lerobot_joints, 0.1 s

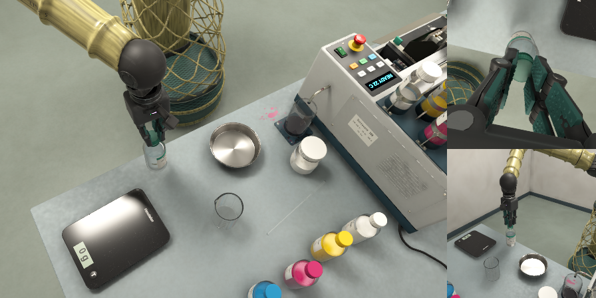R joints 128 60 40 100 -74 -72 -147, 724 -464 173, 0 0 -100, -5 -100 0, 20. Torso joints 585. Camera 1110 -607 848, -34 35 -87, 54 83 12
{"j1.pos": 128.3, "j2.pos": 60.1, "j3.pos": 39.8, "j4.pos": 100.4, "j5.pos": -74.1, "j6.pos": -71.8, "j7.pos": -147.3, "grip.pos": 18, "t1.pos": 584.9}

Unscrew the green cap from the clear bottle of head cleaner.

{"j1.pos": 128.6, "j2.pos": 60.3, "j3.pos": 39.9, "j4.pos": 100.5, "j5.pos": -74.2, "j6.pos": -72.0, "j7.pos": -147.8, "grip.pos": 45, "t1.pos": 585.3}
